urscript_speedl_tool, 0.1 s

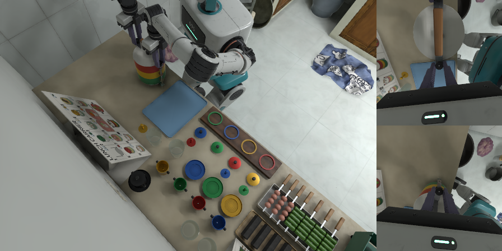R -217 859 837, 0 100 0, 66 0 75, 25. L -99 858 703, 0 100 -1, 65 0 76, 25. Base. Camera 1045, 3 91 41, 100 -4 0

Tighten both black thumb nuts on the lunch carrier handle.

speedl(in_tool([-0.001, 0.000, 0.003, 0.00, 0.00, 1.93]), a=5) # right
rq_move(255) # right
speedl(in_tool([0.000, 0.000, 0.000, -0.03, 0.00, 2.07]), a=5) # left
rq_move(255) # left
set_base([0.000, 0.000, 0.00])
